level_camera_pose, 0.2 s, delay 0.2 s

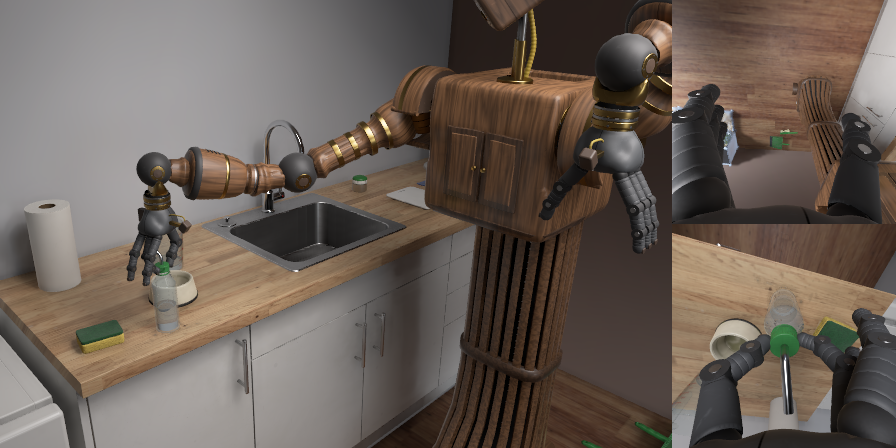R -399 615 1272, -1 100 -1, -46 -1 -89, 24, tips 0 -22 144, 23 78 145, 0 20 145, -23 79 144. L 390 322 827, -1 100 0, -70 0 71, 126, tips 0 76 145, 23 -74 147, 0 -74 147, -23 -74 147. Camera 1697, 1 37 93, 100 -2 0
R400654568499600499454499411024t500500500i500500500m500500500r500500500 L598581457499600500430500571126t500500500i500500500m500500500r500500500

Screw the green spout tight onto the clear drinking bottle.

R400657568500600500413500450010t500523491m500467485 L597581456500600500430500571126
